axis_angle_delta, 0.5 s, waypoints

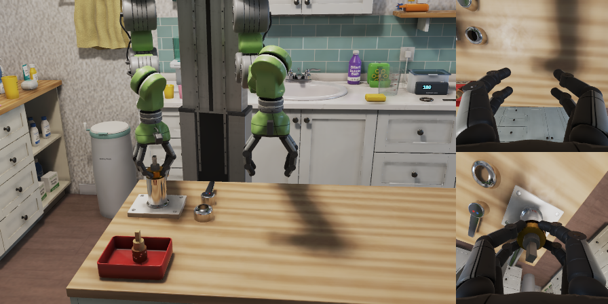R 486 26 121, 0 0 -100, 65 -76 0, 18, tips 21 -17 144, 18 18 145, -18 23 145, -18 -25 146. L 536 369 189, -1 0 -100, -20 98 0, 70, tips 19 43 147, 18 -43 147, -18 -43 147, -18 43 146. Base. Camera 1562 591 633, -89 -29 -36, -30 95 -2

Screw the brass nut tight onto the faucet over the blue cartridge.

right position: -0.1 0.1 0.1; rotation: 0.01 0.00 -1.00 61.3; gripper: 0.4; thumb: -0.2 1.1 -0.4; index: 0.1 -2.3 -1.0; middle: 0.1 -2.9 -1.2; ring: 0.1 3.0 -1.2
left position: -0.1 0.0 0.0; gripper: 7.0; thumb: 0.0 0.0 0.0; index: 0.0 0.0 0.0; middle: 0.0 0.0 0.0; ring: 0.0 0.0 0.0
base: 0.0 0.0 0.0
